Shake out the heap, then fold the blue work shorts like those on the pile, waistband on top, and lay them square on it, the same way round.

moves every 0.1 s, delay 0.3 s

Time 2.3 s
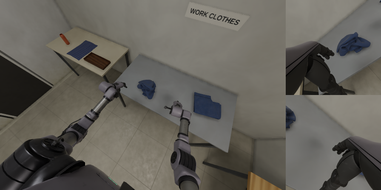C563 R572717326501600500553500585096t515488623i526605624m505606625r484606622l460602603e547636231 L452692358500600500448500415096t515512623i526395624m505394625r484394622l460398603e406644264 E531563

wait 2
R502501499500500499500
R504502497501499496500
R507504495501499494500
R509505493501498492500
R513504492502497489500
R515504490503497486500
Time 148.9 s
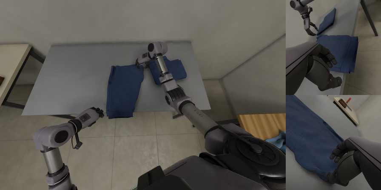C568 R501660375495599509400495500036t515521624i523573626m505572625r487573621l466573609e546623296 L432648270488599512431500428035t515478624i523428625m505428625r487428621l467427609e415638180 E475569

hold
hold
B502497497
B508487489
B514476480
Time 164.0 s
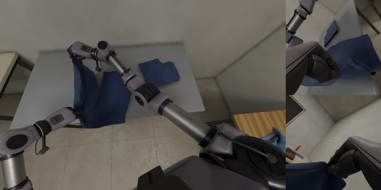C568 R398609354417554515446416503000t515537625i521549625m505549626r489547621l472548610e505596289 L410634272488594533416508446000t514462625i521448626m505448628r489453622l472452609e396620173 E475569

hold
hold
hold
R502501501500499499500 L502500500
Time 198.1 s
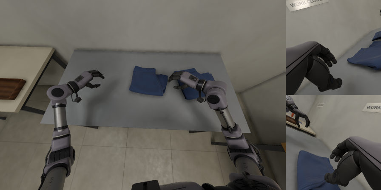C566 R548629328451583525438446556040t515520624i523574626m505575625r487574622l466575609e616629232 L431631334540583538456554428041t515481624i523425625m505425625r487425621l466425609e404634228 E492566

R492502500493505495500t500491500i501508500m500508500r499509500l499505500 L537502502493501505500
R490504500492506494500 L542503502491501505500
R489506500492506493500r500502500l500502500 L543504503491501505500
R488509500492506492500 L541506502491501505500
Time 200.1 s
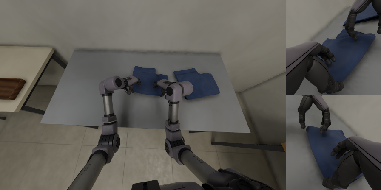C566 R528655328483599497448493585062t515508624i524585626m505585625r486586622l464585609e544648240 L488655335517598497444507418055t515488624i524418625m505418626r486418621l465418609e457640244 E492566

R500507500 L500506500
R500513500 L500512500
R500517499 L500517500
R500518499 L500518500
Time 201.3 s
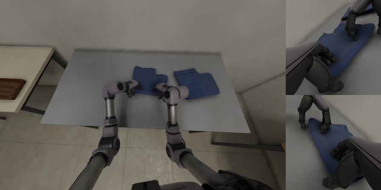C566 R528667328483599498448493585062t515508624i524585626m505585625r486585622l464585609e546649234 L488666335517598497444508418055t515488624i524418625m505418625r486418621l465418609e456642241 E492566

hold
Rr500501500
Rt500502500i500499500m500499501r500498500l501498500 Lt500498500i500502500m500501500r500502500l501503500
Rt500505500i500495500m500495501r500495500l501494500 Lt500495500i500505500m500504500r500505500l501506500
Rm500495500
Rt500505500i500495500m500495500r500495500l501495500 Lt500495500i500505500m500504500r500505500l501506500
Rt500504500i500495500m500495500r500495500l501495500 Lt500496500i500505500m500504500r500505500l501506500
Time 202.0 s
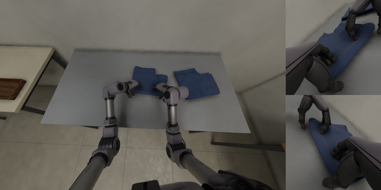C566 R528667328483599499448492585059t515510624i524584626m505583625r486583622l464583609e546650234 L488667335517598498444508418052t515487624i524420625m505419625r486419622l465420609e456642241 E492566

Rt500504500i500495500r500495500l501495500 Lt500496500i500505500m500504500r500505500l501506500
Rt500504500i500495500m500495500r500495500l501495500 Lt500496500i500505500m500504500r500505500l501505500
Rt500504500i499495500m500495500r500495500l501495500 Lt500496500i500505500m500504500r500505500l501505500
Rt500504500i499495500m500495500r500495500l501495500 Lt500496500i500505500m500504500r500505500l501505500
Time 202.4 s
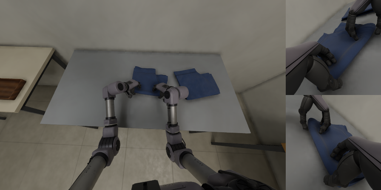C566 R527667328483598499447492585049t515515624i523578626m505580625r486579622l466576609e546650234 L489667335517598498444508418043t515481624i523425625m505423625r486423622l467428609e457642241 E492566

Rt500504500i499494500m500499500r500495500l501495500 Lt500496500i500505500m500504500r500505500l501505500
Rt500504500i499494500r500495500l501495500 Lt500496500i500505500m500504500r500505500l501505500
Rt500504500i499493500r500495500l501495500 Lt500496500i499506500m500505500r500505500l501504500
Rt500504500i499493499r501494500l501495500 Lt500496500i499506500r501506500l501505500
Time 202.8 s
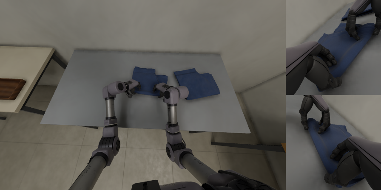C566 R527667328483598499447492585042t515519624i523574626m505579625r487575622l467570609e546649234 L489667335518598498443508418035t515477624i523430626m505425625r487426622l468433609e457642241 E492566

Rt500505500i499492499l501495500 Lt500495500i499506500m500505500l501505500
Rt500505500i499492499r501494499l501495500 Lt500495500i499507500m500505500r501506499l501505500
Rt500505500r500499499l501495500 Lt500495500i499508499m500505500r501507499l501505500
Rt500505500i499493500m500501500r500499499l501495500 Lt500494500i499509499m500506500l501505500
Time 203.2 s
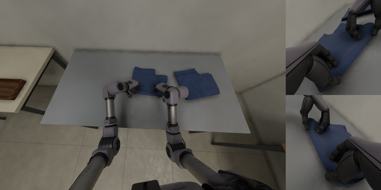C566 R527667328483598499447492585035t515524625i522569626m505578625r487573623l468564609e546650234 L489666335518598498443508418028t515474625i522434626m505428625r487429622l469439609e457642241 E492566

Rt500505499i500498499l501495500 Lt500494500i499509499m500506500r500506500l501505500
Rt500505500r500499500l501495500 Lt500493499i500504499m500506499r500505500l501505500
Rt500505500l501495500 Lt500492499m500502499r500505500l501506500
Rr500499500l501495500 Lt500494498i499507498m500503499r501507500l500499500
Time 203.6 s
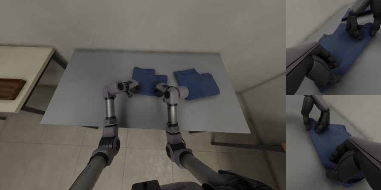C566 R527667328483598499447492585029t515529625i522566627m505578625r487573622l470558609e546649234 L489666335518598498443508418021t515471625i522439627m505431626r488434622l470444610e457642241 E492566

Rt500505500i500498500l501494500 Lt500491498i499510498m500503499r501509499
Rt500506500i500499500l501494500 Lt500488496i499512497m500505499
Rt500506499 Lr500504498
Rt500507499 Lm500504499r500503499
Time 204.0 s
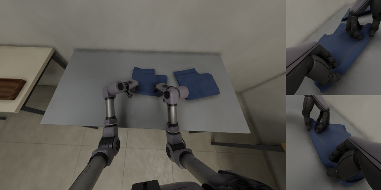C566 R527667328483598499447492585026t515532625i522568626m505579625r487573622l471553610e546649234 L489666335518598498444508418017t516468625i522439627m505433626r488438623l470446610e457642241 E492566

Rt500507499 Lt500489497i499510497
Lt500490497r500502499
Rt500506499r500499500
Rt500507499
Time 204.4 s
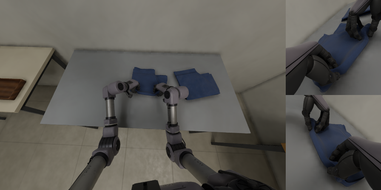C566 R528667328483598499447492585022t515537625i522569626m505579625r487573622l472549610e546649234 L489666335518598498444508418013t516465624i521441627m505434625r488441622l470444610e457642241 E492566

Rt500507499 Lr500501500
Rt500507499 Lt500490497i499511496
Rt501506498i500495499m500499500l498511500 Lt501481493i499516494m500506498r500502499
Rt502516493i499489497m500496499r500497499l496519500 Lt503471487i498521491m500509496r500504498
Rt503526487i499483495m500493499r500496499 Lt503471487
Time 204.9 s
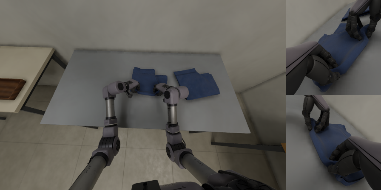C566 R528667328483598499447492585018t515541625i522569626m505580625r487574622l472549610e546649234 L489666335518598498444508418013t516465624i521441627m505434625r488440622l470444610e457642241 E492566

Rt504528485i498481494m500492499r500495499 Li498521491m500507497
Rt504523487
Rm500496499 Lt503473487i498522491r500502499l500501500
Rt504521488m500496499 Lm500506498
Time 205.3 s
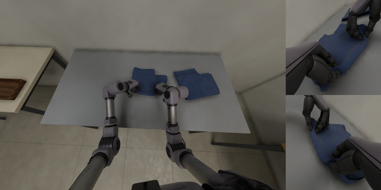C566 R527667328483598499447492585006t515550621i522568626m505575624r487573622l468567610e546649234 L489666335518598498444508418007t516462623i521441627m505438624r488441621l470444610e457642241 E492566

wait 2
R501500497 L498502497
R500495498 L499497497
R499487500 L500489499m500506498
R498479503r500496499 L501481502i498523491
R499476505501501499500r500496499 L502476504501500500500l500501500
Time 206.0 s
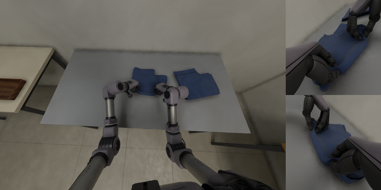C566 R527666328483598498447492585005t515551621i522568626m505574624r487573622l468568610e545649235 L489666335518598497444508418006t516460623i522440627m505438624r488441621l470445610e457642241 E492566

R500476506504501499500 L502475506504500500500m500505498
R500476506505500499500 L502475506505500500500t503474488
R500477507504499499500 L502477507505500500500i498523491m500506498
R501477510505500500500 L502477510505500499500
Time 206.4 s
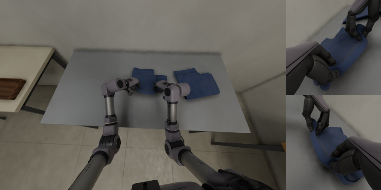C566 R527657330484599500448492585005t515551621i522568626m505574624r487571621l468568610e543648239 L490657336518598499444509418004t516460623i521441627m505439624r488441621l470445610e458640244 E492566

R502477512505500500500 L501477512505500499500l500501500
R502478512505500499500 L501477512505500499500t503473487i498524490m500506498l500502500
R502479513505500499500 L501478513505500499500
R502482512504500499500 L501482512504500500500
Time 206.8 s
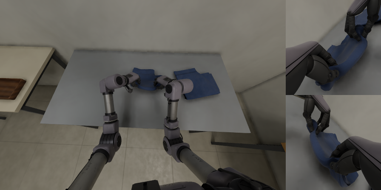C566 R527647334484598507448486584005t515551621i522568626m505574624r487571621l468568610e542645245 L490647340518598506444516419004t516460623i521442627m505440624r488441621l470446610e458637248 E492566

R502486510503500500500 L501487510503500500500m500507497
R502492506502500500500 L501493506
R501497502 L500497502501500500500
hold
